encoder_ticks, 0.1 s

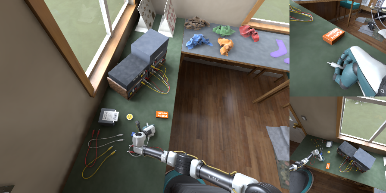R joints 33 21 35 -23 -91 164, 392 -582 -5, 14 -49 -86, -97 -26 0, 0, tips 17 36 105, 19 58 106, 6 43 66, -10 40 59, -21 39 53. Torso joints 366. Base. Camera 450 -276 1054, -3 -48 -88, -100 0 3
2429,2289,2445,1787,1011,3917,0,17,36,105,19,58,106,6,43,66,-10,40,59,-21,39,53,366,0,0,2048

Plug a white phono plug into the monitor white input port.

2415,2287,2479,1776,988,3914,0,18,42,102,20,50,103,6,43,64,-10,41,57,-21,40,52,366,0,0,2048
